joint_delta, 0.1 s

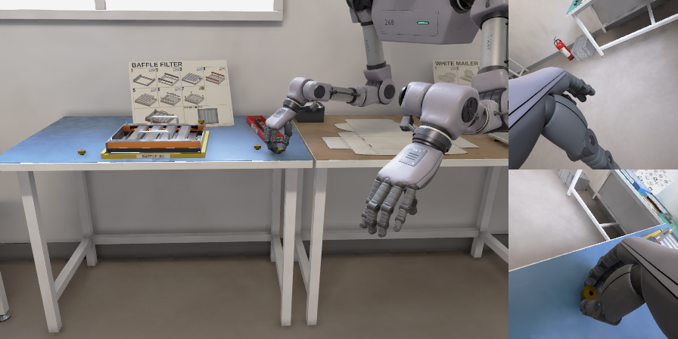R joints -21 -5 121 -3 -63 -3, 356 -252 798, 0 0 -100, 100 0 0, 18, tips 14 28 124, 22 61 126, 5 61 126, -11 54 122, -30 56 109. L joints 22 22 84 23 -70 -2, 594 425 885, 0 0 -100, -100 0 0, 96, tips 15 12 123, 26 -105 124, 5 -106 125, -16 -106 122, -40 -102 103. Torso joints 480. Base. Camera 1176 866 1225, -51 -79 -34, -84 54 1

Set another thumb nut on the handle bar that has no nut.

R501499505500494499485t501513497i499491497m500496499r500500500l500499500
